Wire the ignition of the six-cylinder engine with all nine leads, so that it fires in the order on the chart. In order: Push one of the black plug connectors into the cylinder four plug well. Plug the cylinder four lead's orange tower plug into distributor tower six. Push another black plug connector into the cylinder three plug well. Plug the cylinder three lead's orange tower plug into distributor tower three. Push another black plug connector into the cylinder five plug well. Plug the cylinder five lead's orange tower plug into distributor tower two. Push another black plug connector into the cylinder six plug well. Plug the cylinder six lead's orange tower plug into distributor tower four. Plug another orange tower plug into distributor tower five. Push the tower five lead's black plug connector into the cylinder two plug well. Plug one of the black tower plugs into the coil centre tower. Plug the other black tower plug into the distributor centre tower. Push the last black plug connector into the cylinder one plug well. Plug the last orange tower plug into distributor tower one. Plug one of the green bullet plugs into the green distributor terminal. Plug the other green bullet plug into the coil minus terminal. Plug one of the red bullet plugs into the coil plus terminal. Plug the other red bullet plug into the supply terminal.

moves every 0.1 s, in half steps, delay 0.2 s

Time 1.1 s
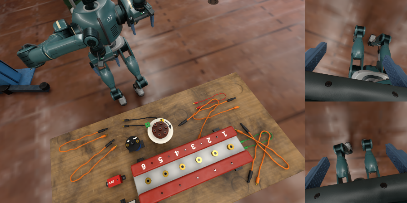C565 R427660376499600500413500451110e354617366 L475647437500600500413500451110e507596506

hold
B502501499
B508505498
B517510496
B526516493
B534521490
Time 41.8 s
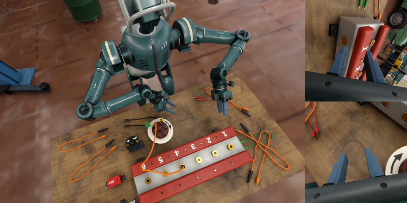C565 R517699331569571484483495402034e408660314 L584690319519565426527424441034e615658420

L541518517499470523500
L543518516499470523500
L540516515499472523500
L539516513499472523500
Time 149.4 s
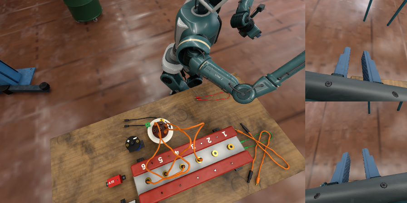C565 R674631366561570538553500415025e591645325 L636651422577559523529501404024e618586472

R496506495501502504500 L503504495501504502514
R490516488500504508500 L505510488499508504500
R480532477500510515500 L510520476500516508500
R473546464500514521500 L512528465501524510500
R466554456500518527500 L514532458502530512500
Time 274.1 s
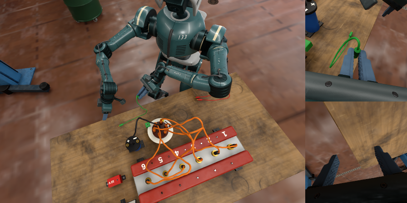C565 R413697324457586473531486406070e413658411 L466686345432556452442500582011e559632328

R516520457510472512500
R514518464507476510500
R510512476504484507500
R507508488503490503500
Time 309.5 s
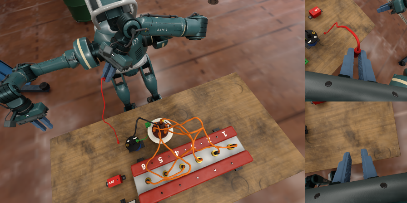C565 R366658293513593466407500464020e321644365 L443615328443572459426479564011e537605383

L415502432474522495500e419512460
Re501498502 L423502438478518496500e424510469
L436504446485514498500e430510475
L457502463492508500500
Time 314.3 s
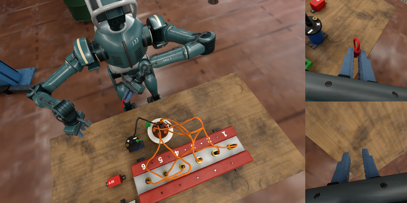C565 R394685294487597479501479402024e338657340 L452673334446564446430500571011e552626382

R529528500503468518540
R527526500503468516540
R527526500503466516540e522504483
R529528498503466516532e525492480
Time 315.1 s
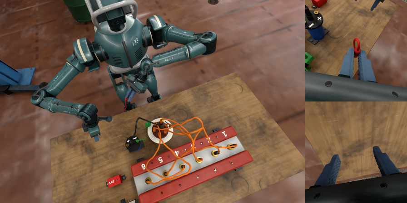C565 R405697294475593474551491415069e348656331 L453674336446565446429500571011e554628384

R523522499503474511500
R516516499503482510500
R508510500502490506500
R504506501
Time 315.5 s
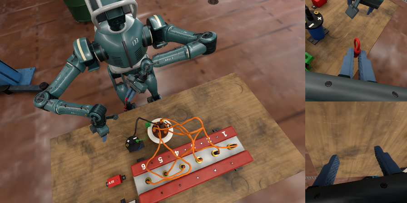C565 R411702293471591471568499427070e353656328 L453674336446565446429500571011e555628384

hold
hold
hold
hold
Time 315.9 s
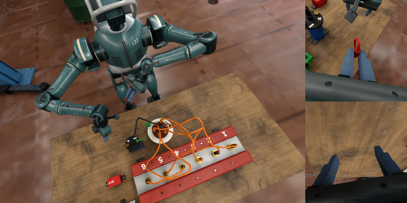C565 R411703294470591471571500429070e355656327 L453674336446565446429500571011e554628384

hold
hold
hold
hold
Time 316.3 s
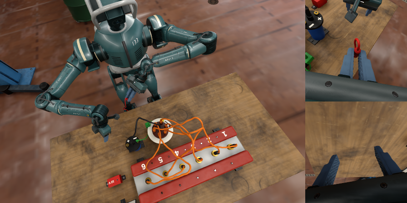C565 R411703294470591471570500429070e355656327 L453674336446565446429500571011e554628384

hold
hold
hold
hold
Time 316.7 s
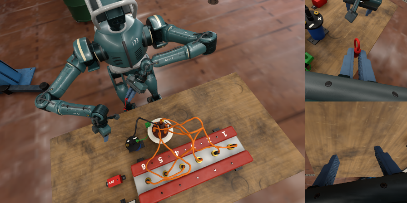C565 R411703294470591471570500429070e355656327 L453674336446565446429500571011e555628384

hold
hold
hold
hold
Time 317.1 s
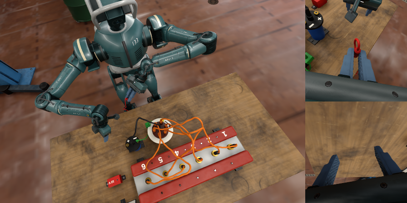C565 R411703294470591471570500429070e355656327 L453674336446565446429500571011e555628384

hold
hold
hold
hold
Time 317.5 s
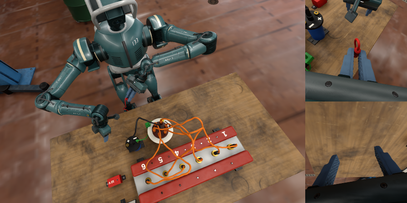C565 R411703294470591471570500429070e355656327 L453674336446565446429500571011e555628384

hold
hold
hold
hold
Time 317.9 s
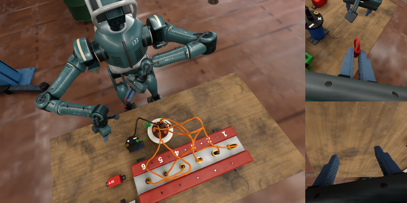C565 R411703294470591471570500429070e355656327 L453674336446565446429500571011e555628384

hold
hold
hold
hold
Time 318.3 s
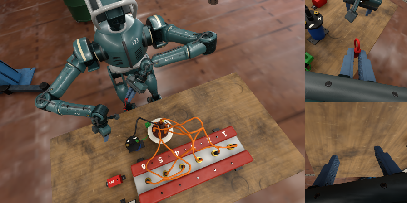C565 R411703294470591471570500429070e355656327 L453674336446565446429500571011e555628384

hold
hold
hold
hold
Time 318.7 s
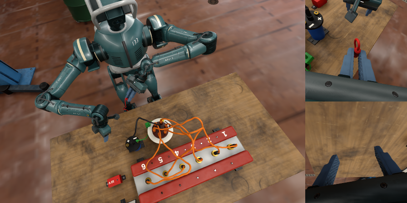C565 R411703294470591471570500429070e355656327 L453674336446565446429500571011e555628384

hold
hold
hold
hold
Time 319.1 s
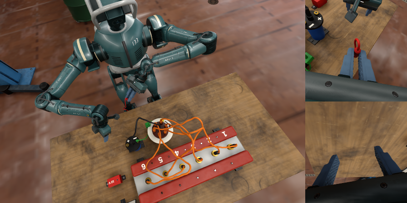C565 R411703294470591471570500429070e355656327 L453674336446565446429500571011e555628384

hold
hold
R491500497 L499490502
R481498493 L497476503
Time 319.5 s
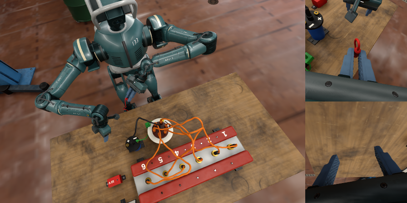C565 R411703294470591471570500429070e355656327 L453674336446565446429500571011e555628384

R462496486 L493452504
R446494481 L490432503
R434494476498500501500 L487418506
R432494475 L485414507
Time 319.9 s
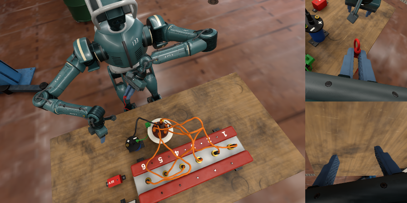C565 R406703291470591471570500429070e352656329 L452667336446565446429500571011e554624385

R432494475 L487412506e484452515
R432494475 L487412506
R429494473 L486408508
R427494474 L485408507
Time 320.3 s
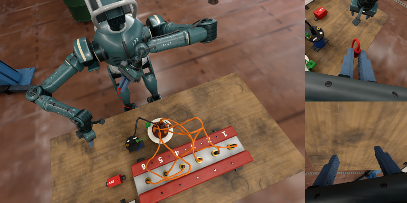C565 R391701286470591470570500429070e342654336 L450649338446565446429500571011e551614388

R427494474 L487410506
R429494473 L487412506e478464509
R429494473 L484418503e473464508
R432494475 L479430494
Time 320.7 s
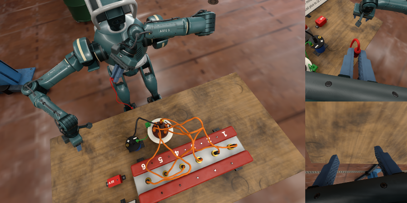C565 R376700281470591471570500429070e335652343 L447629339446565446429500571011e548607390

R432494475 L474452476
R432494475 L469474461
R441494478 L464492450
R456496484 L460504443
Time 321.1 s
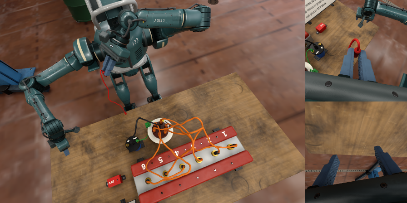C565 R361699275471591471570500429070e330651349 L442616337446565447430500571011e541601390

R474498491 L459510439
R488498495 L459510439e451502469
L459510439
L459508439
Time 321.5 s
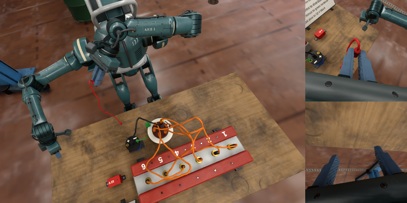C565 R353698272471591471570500429070e328651351 L433617324446565447430500571011e531601382

L459510439498500501500
L459510441
L460512443
L463518446
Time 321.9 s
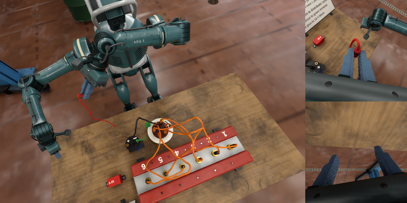C565 R353698272470591471570500429070e328651351 L424619311446565447430500571011e519603375

L473532458
L481546472e484516488
R500500500 L492560488
L499572498
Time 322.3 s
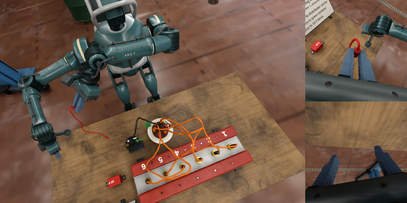C565 R353698272470591471570500429070e328651351 L417625301446565446430500571011e509608369

L508576506
R502500501 L515572514
R510500505 L527564527e544504508
R523502508 L541556538
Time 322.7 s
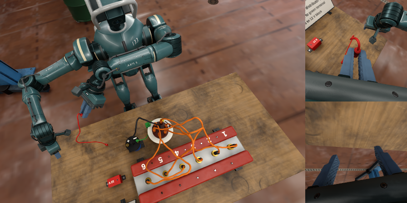C565 R353698272470591471570500429070e328651351 L417640301446564446430500571011e511612367

R544504516 L550548548
R563506523 L554548553
R578506529 L556548554
R585508531e522502470 L556548554
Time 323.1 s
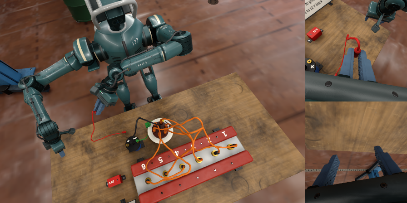C565 R359699275470591471570500429070e329651350 L426651310446564446429500571011e522613370

R590508534e528502467 L556548554
R591508533e531502464 L555546552
R590508534e540506459 L554546553
R587508532e540514461 L553546551
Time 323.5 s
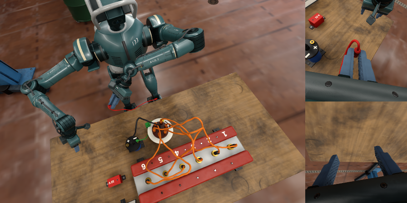C565 R378700281470591470570500429070e334652344 L438662321446564446429500571011e536615375

R587510532e546514459 L550544550
R587510532 L547540544
R583506531 L533530534
R575506527 L521518521e517506516
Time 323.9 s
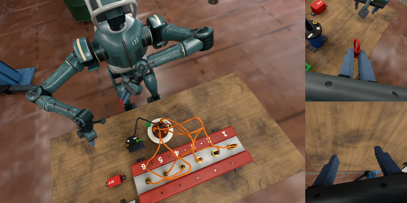C565 R396702288470591470570500429070e343654335 L449671332446564446429500571011e548620382

R554506521 L509508508
R533504513 L502502501
R514502506
hold
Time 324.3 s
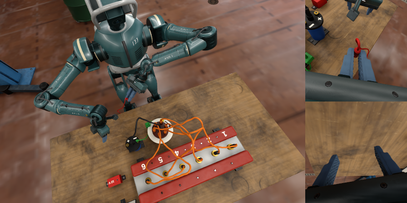C565 R410703293470590470570500429070e353656328 L453674336446564446429500571011e553622385

R500500500
hold
hold
hold
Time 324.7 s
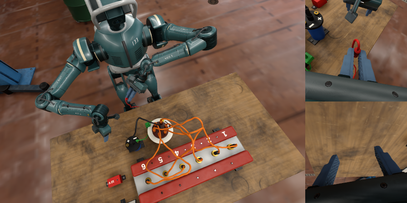C565 R411703294470590470570500429070e355657327 L453674336446564446429500571011e553622385

hold
hold
hold
hold
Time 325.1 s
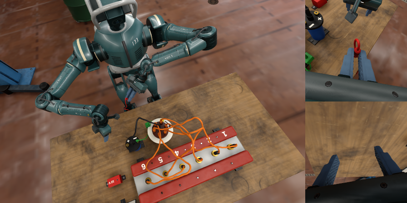C565 R411703294470591470570500429070e355657327 L453674336446564446429500571011e553622385

hold
hold
hold
hold
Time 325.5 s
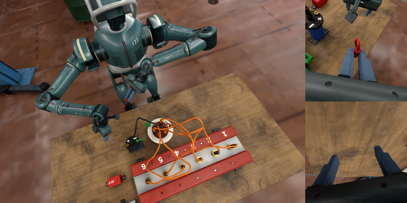C565 R411703294470590470570500429070e355657327 L453674336446564446429500571011e553622385

hold
hold
hold
hold
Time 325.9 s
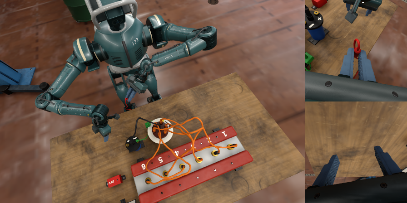C565 R411703294470590470570500429070e355657327 L453674336446564446429500571011e553622385

hold
hold
hold
hold
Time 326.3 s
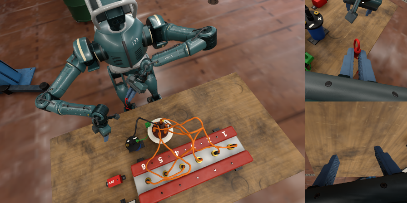C565 R411703294470590470570500429070e355657327 L453674336446564446429500571011e553622385

hold
hold
hold
hold
